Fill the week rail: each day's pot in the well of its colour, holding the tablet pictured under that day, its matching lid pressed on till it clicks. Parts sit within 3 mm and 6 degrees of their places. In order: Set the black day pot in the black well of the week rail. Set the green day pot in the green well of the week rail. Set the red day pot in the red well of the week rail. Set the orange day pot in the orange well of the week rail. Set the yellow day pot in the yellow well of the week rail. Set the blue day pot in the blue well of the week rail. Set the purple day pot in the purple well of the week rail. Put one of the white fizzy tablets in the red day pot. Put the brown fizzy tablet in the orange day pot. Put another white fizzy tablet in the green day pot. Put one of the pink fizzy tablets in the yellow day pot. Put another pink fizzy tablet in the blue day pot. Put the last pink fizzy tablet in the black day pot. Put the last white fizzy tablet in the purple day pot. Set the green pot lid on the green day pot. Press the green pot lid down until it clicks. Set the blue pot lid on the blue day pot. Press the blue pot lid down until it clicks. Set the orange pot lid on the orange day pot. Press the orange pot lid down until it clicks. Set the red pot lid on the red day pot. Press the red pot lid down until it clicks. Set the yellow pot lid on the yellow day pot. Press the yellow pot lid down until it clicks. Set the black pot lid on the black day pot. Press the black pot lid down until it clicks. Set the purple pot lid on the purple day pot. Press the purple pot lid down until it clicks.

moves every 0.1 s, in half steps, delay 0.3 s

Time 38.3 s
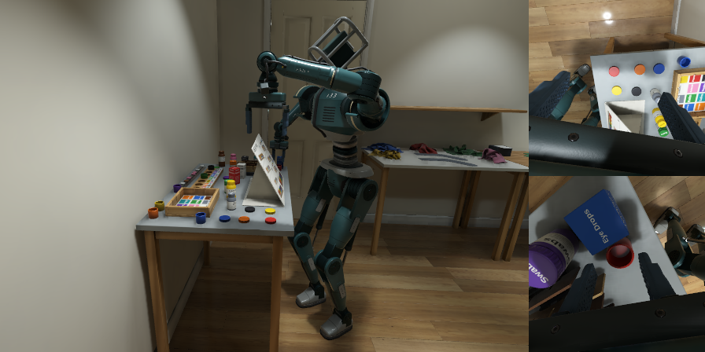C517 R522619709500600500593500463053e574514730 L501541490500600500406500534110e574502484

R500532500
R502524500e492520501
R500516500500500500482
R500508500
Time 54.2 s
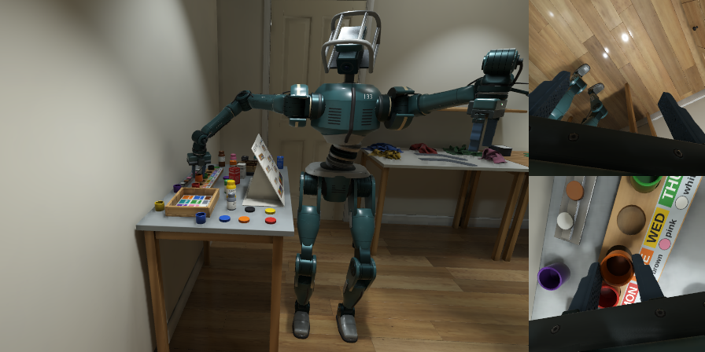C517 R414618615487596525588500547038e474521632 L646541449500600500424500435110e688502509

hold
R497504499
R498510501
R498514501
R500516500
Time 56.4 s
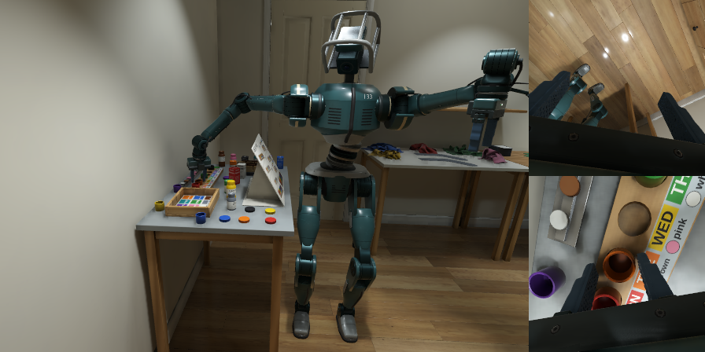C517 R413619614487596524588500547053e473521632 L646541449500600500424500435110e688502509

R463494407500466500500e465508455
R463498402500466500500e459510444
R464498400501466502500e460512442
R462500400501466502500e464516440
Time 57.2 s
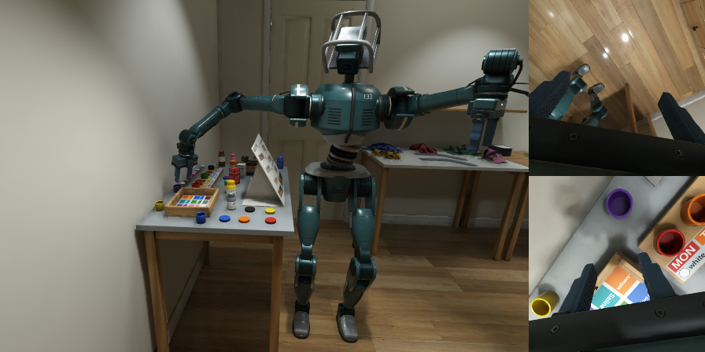C517 R400612579478596517560500580053e460523612 L646541449500600500424500435110e688502509

R464504404499466503500
R467508409501464502500
R473518426500470500500
R480528450500482500500
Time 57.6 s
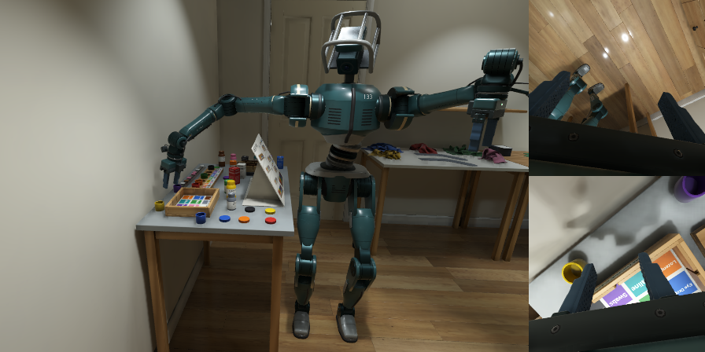C517 R392612558475596510538500592053e455525596 L646541449500600500424500435110e688502509

R489528472
hold
hold
hold
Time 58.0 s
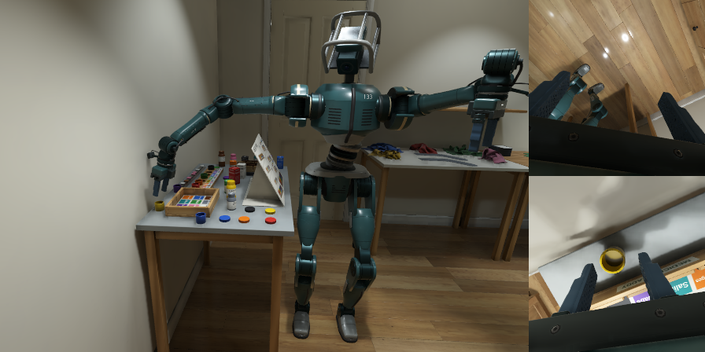C517 R387617544473596506521500598053e453526580 L646541449500600500424500435110e688502509

R500500500
R500508500
R498524501
R499536503
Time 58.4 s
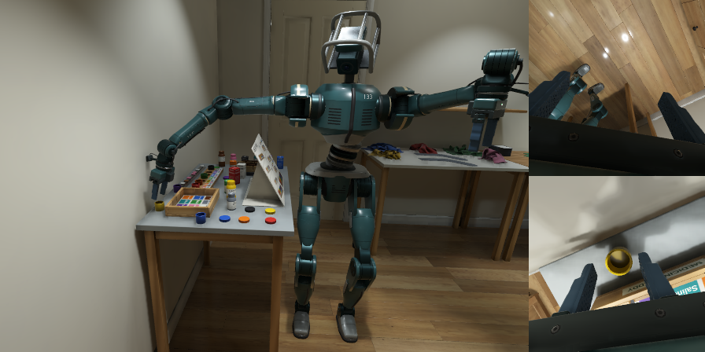C517 R387618543473596506521500598053e453526580 L646541449500600500424500435110e688502509

R500540500
R500534500e504520480
R500524500
R501514502500500500482
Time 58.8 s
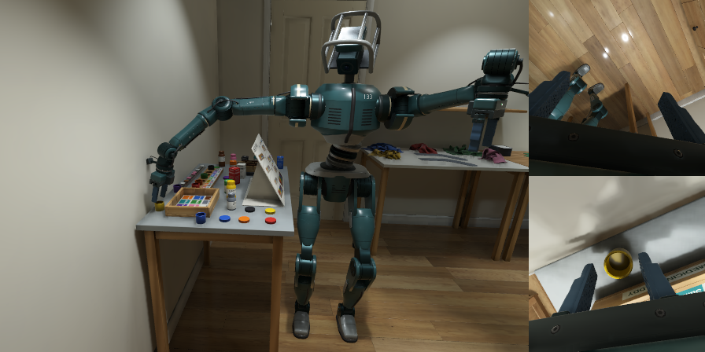C517 R387623544473596506521500598053e453528574 L646541449500600500424500435110e688502509

R499506498
R500504500
R500502500
hold
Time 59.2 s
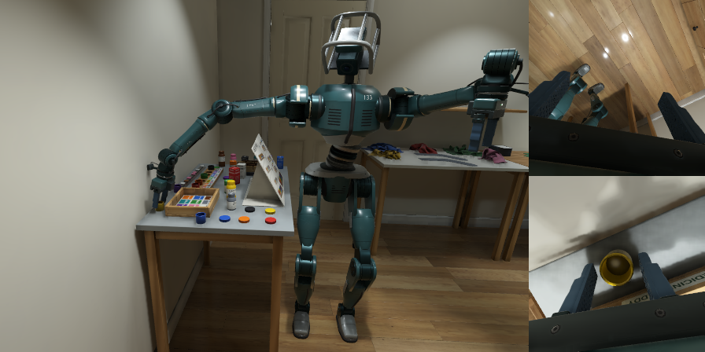C517 R387627544473596506521500598044e453530573 L646541449500600500424500435110e688502509

hold
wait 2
R503474510
R507444523500504500500
R516432550498514501500e498464597
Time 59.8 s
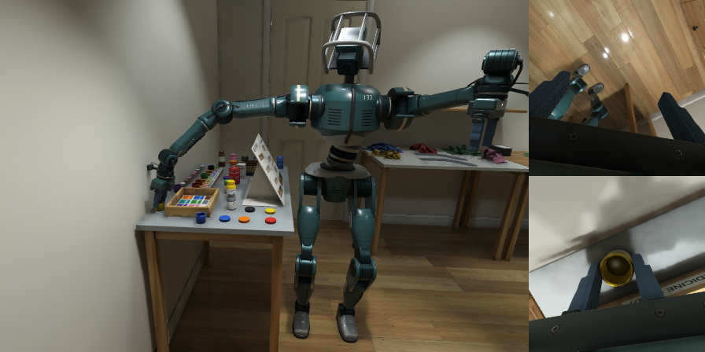C517 R387627543473596506521500598038e453530573 L646541449500600500424500435110e688503509

R524438573500524500500e506468604
R528456589500528500500e514470598 Le500498500
R528472593499530498500
R531484599499532498500
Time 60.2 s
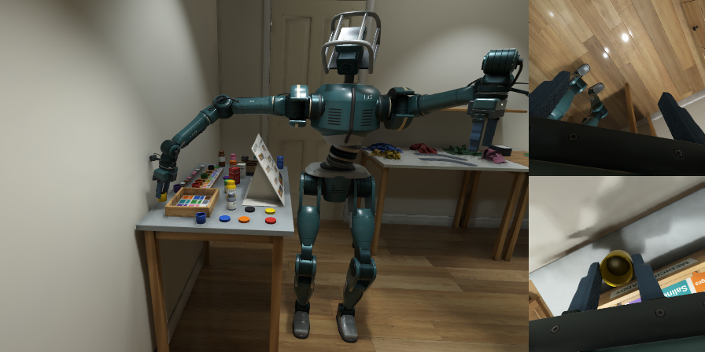C517 R390615553473596508530500595038e454524590 L646541449500600500424500435110e688502509

R531490600500534500500
R533496604502534499500e527478565
R533500604501534497500e527486560
R533502604499534498500e531484558
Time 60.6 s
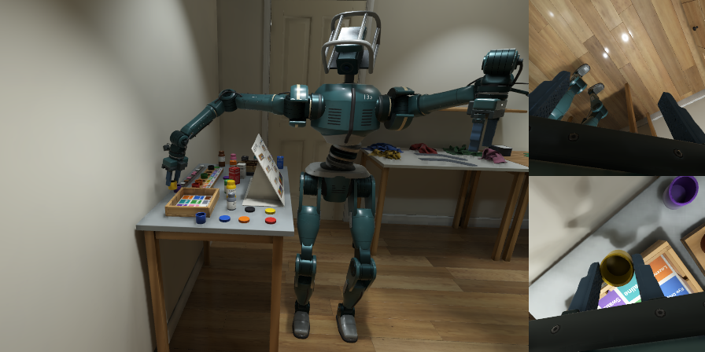C517 R396611573476596513551501586038e458518607 L646541449500600500424500435110e688502509

R533502604500534500500e529482550
R534502606502534499500e533482549
R533502604500534500500e535486548
R534504606500534500500e535486545
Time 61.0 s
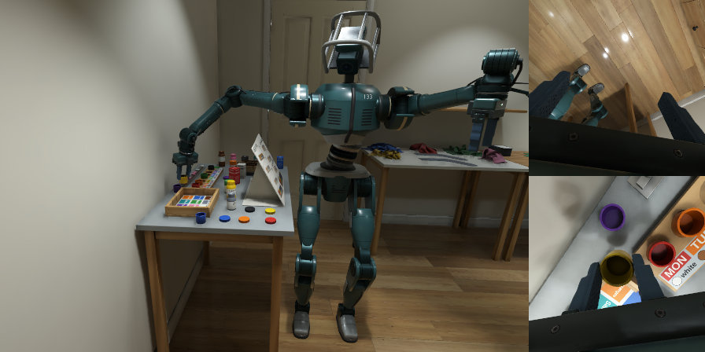C517 R403611595480596519570501571038e464514619 L646541449500600500424500435110e688502509

R532504602500534500500e533490540
R530506592501534497500e527498532
R524510577501530497500
R518526556500518500500
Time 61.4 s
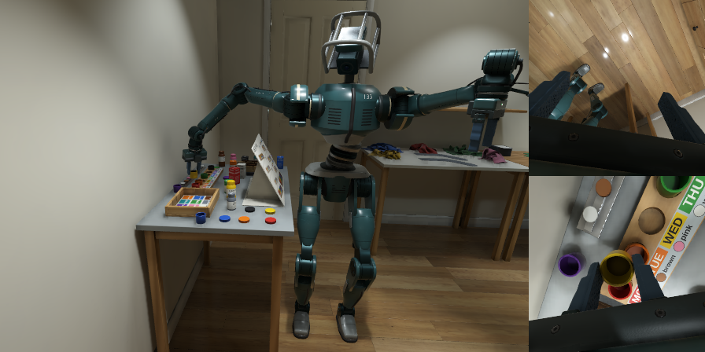C517 R410612616485596523586501552038e471511628 L646541449500600500424500435110e688502509

R510538535
R503534516500502500500
R500520504
hold
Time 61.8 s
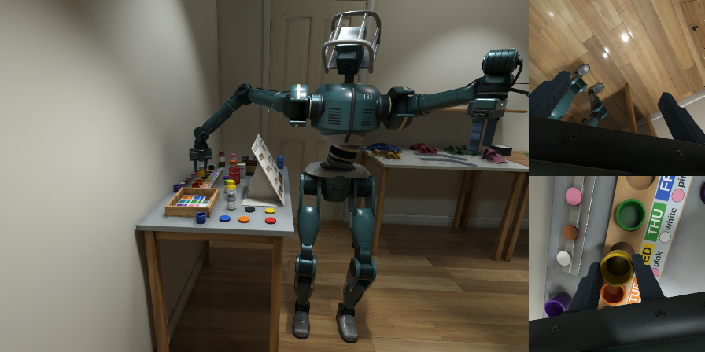C517 R415616629489596525592500539038e474514632 L646541449500600500424500435110e688502509

hold
R500500500
hold
hold
R502504499
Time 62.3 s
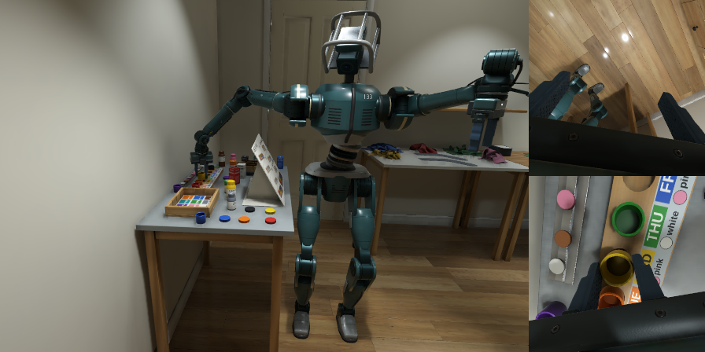C517 R415619630489596525592500538038e473515631 L646541449500600500424500435110e688502509

R502508499
R502514499
R500518500
R500520500
R498518501
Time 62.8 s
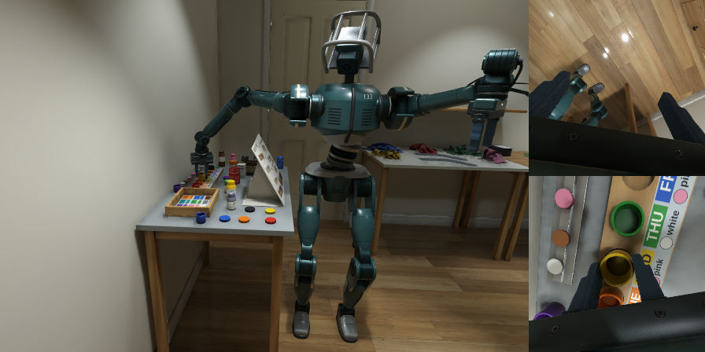C517 R415621629489596525592500538038e473516631 L646541449500600500424500435110e688502509

R500514500
R500510500
R500504500
hold
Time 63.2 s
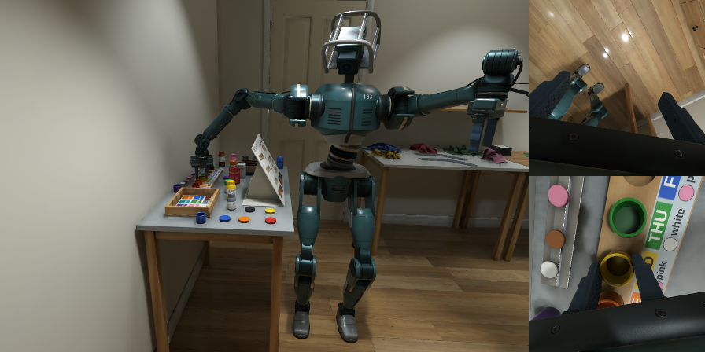C517 R415624629489596525592500538038e472519630 L646541449500600500424500435110e688502509

hold
R500502500500500500512
hold
hold
hold
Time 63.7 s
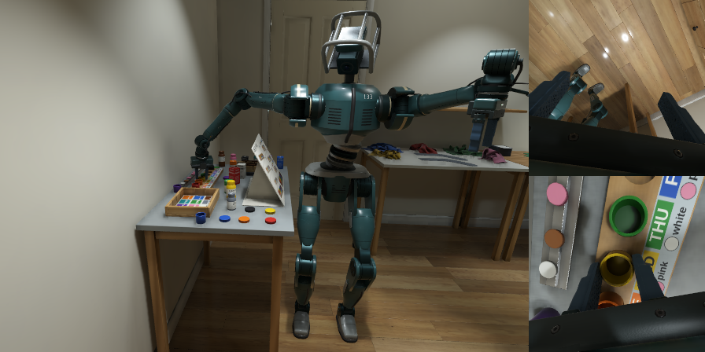C517 R415625629489596525592500538041e472519630 L646541449500600500424500435110e688502509

R502484495
R504458485e511470508
R511450459500502500503e505464502
R517466425497508499500e495474489
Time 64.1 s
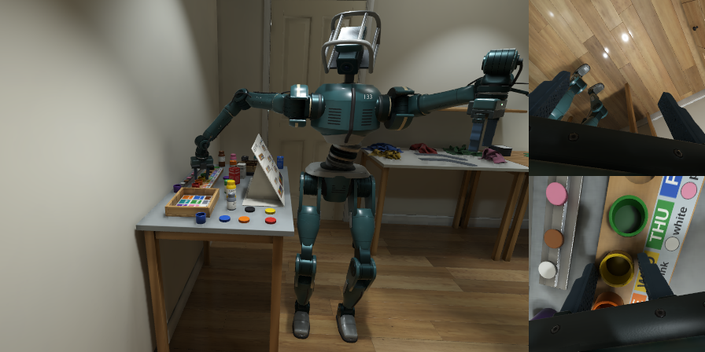C517 R415624629489596525592500538050e472518630 L646541449500600500424500435110e688502509

R521486398496512497500e481484474
R522498391496514497500e472496465
R523500393497514499500e471504463
R525500392497514499500e473506464
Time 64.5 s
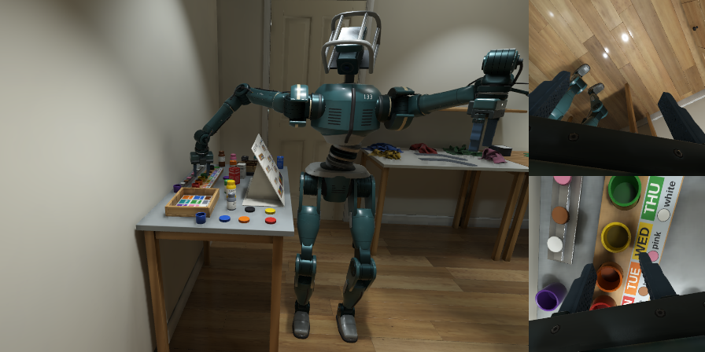C517 R418617615491596525594500534053e471512628 L646541449500600500424500435110e688502509

R525498392497512499500e471510459
R523500393496512497500e473510458
R523500393496512497500e470518452
R524500390497512499500e472522451
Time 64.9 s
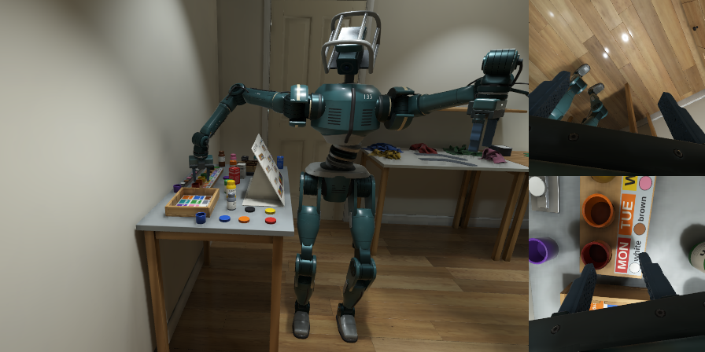C517 R423616593493597524597500525053e465513620 L646541449500600500424500435110e688502509

R522500391496512500500
R523500393497512499500
R522500396497512499500
R523500393497512499500
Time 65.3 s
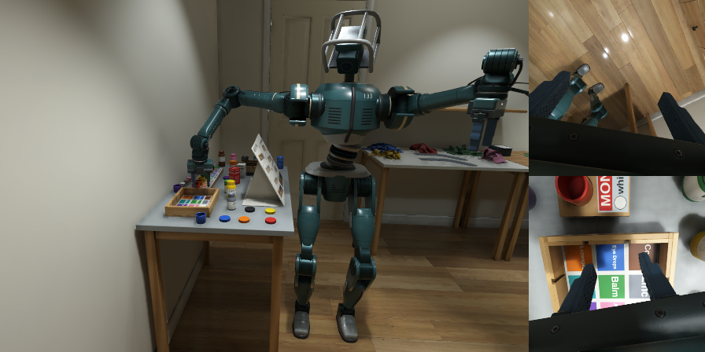C517 R427617570496598522599500516053e459517610 L646541449500600500424500435110e688502509

R522500391497512499500
R524498390496512500500
R523498393496510500500
R521500394496510500500
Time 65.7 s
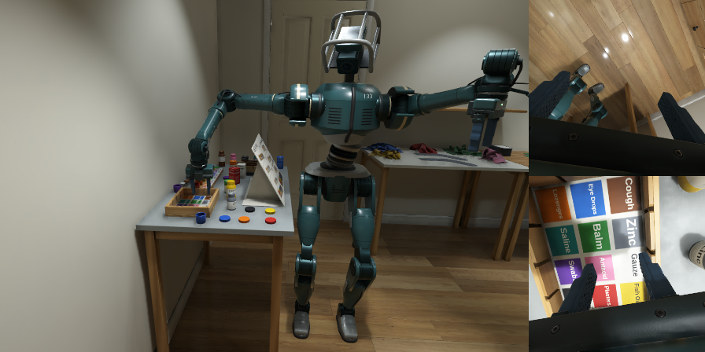C517 R432616548498598520600500507053e454521595 L646541449500600500424500435110e688502509

R521504403497510499500
R519510415498510501500
R513510440498508501500
hold
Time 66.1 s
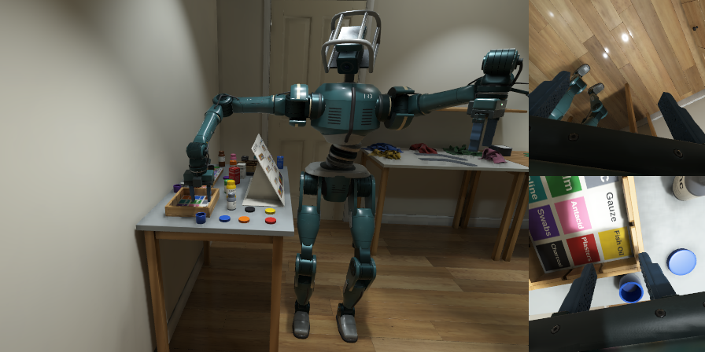C517 R437617526500598518600500500053e453525579 L646541449500600500424500435110e688502509

R499500494
R498500501
hold
R498508496
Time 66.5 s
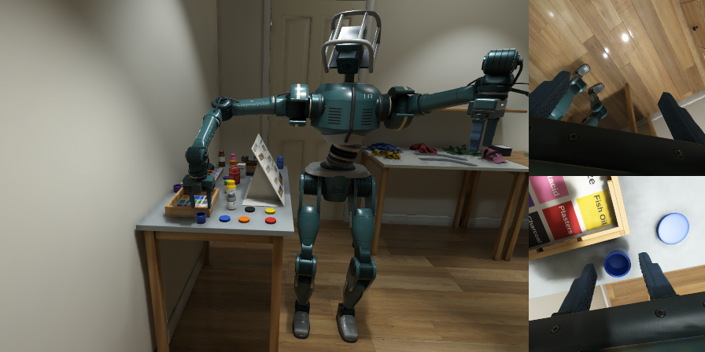C517 R438618518500598517600500496053e453527572 L646541449500600500424500435110e688502509

R496522491
R497536488
R498540492
R499536498
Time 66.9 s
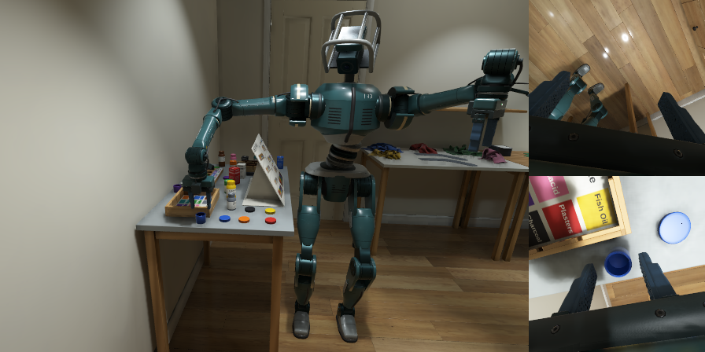C517 R438620517500599517600500496053e453528570 L646541449500600500424500435110e688502509

R500524500
R500514500500500500482
R500508500
hold
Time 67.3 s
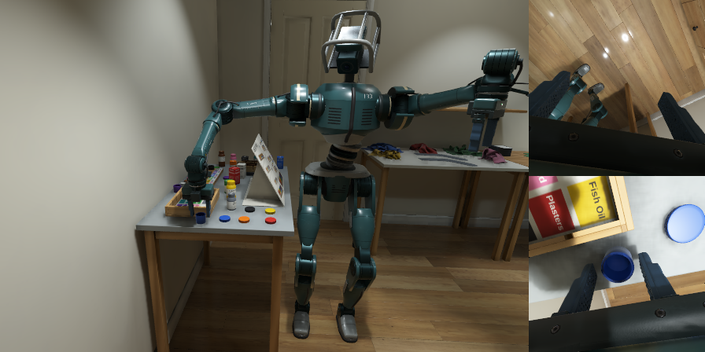C517 R437627516500599517600500496053e454530566 L646541449500600500424500435110e688502509

hold
hold
hold
R500502500500500500496
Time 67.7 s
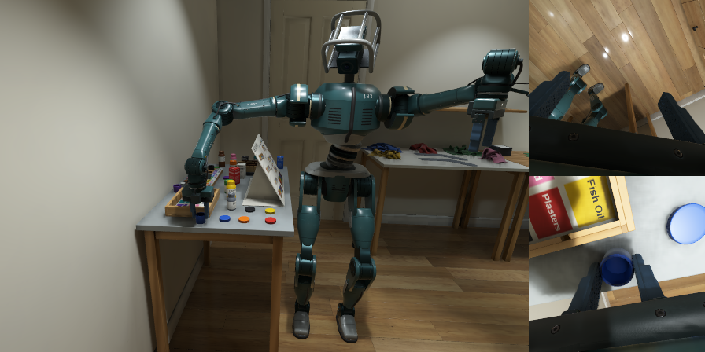C517 R437628516500598517600500496038e454531566 L646541449500600500424500435110e688502509

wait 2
R500468500
R500434504
R497414521
R494418543
R489446572
R485476596e503482592
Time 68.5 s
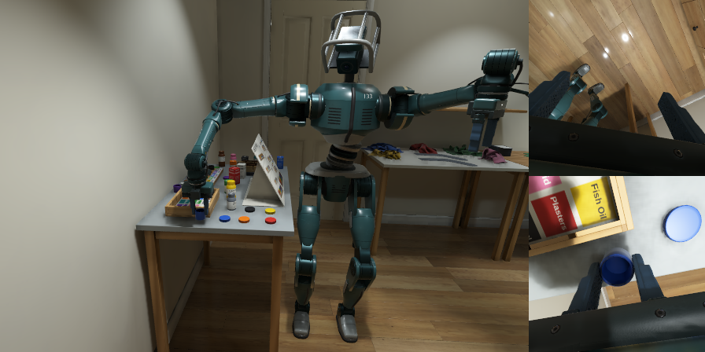C517 R437619517500599517600500496038e453527573 L646541449500600500424500435110e688502509

R482496609e508486594
R483500611e514486591
R484498608e520484586
R484500608e525486583
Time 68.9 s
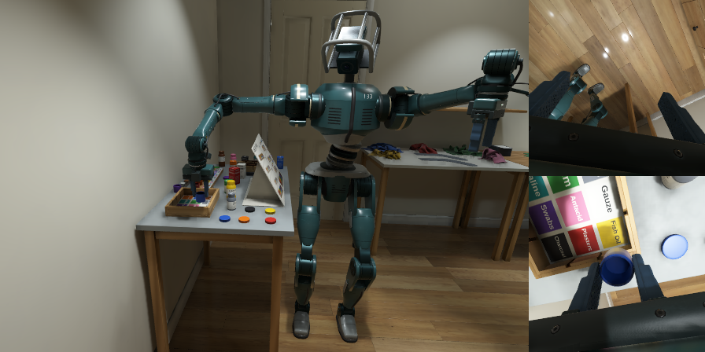C517 R435610533500599517600500496038e454523591 L646541449500600500424500435110e688503509

R484500608
R484500608
R483500606
R482500609e539482566
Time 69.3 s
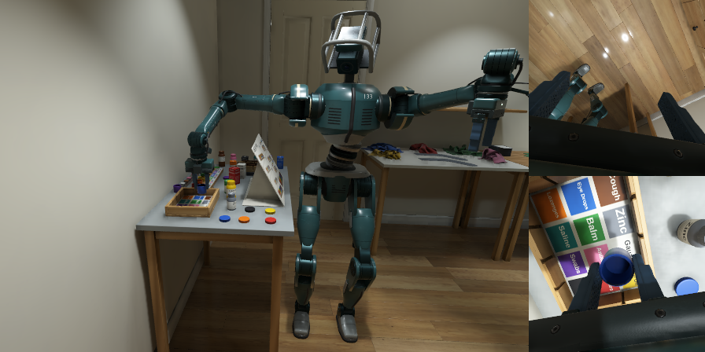C517 R432610556501599517600500496038e459519609 L646541449500600500424500435110e688502509

R482500609e539490561
R481500607e537490553
R482500609501500502500e536488547
R482500609e537492544
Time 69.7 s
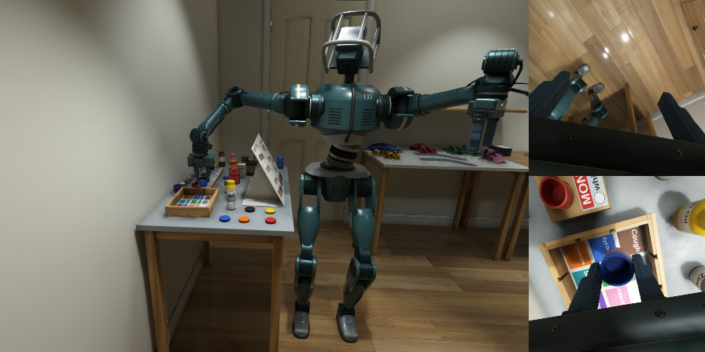C517 R428609579501599517600500496038e467516622 L646541449500600500424500435110e688502509

R482500609e538494541
R484502608e536502538
R482502609
R482502609
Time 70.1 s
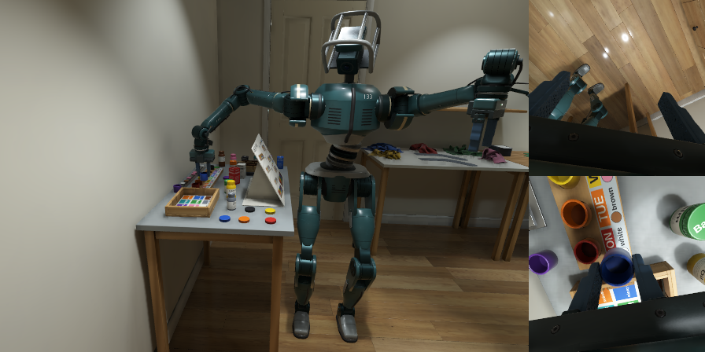C517 R425609601500598517600500496038e474514632 L646541449500600500424500435110e688502509

R481502607
R484504608e524518522
R482502609e520526519
R482504609e515528513
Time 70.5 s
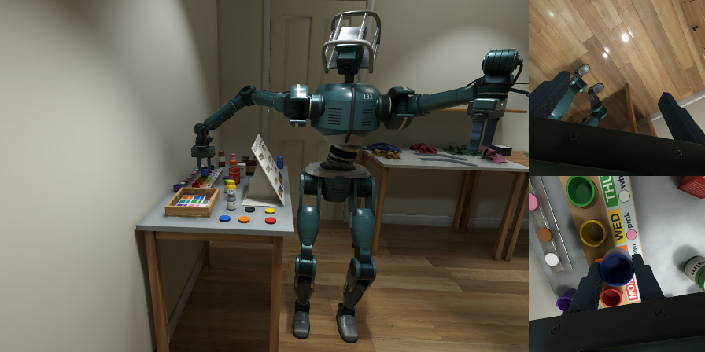C517 R421610624501599517600500496038e480515638 L646541449500600500424500435110e688502509

R483508602e508534507
R486518589
R491534563
R493546535
